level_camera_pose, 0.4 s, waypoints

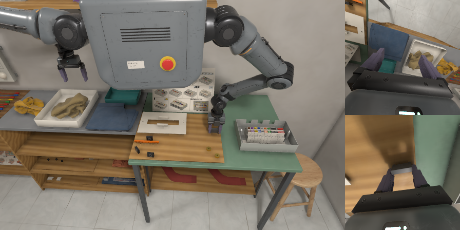R 230 890 906, 0 100 -1, 100 0 -7, 49. L -522 549 966, 0 100 0, -100 0 -2, 94. Base. Camera 926, -2 64 77, 100 3 0
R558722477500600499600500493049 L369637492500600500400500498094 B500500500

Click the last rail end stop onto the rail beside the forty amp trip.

R562713476500600499597500476039
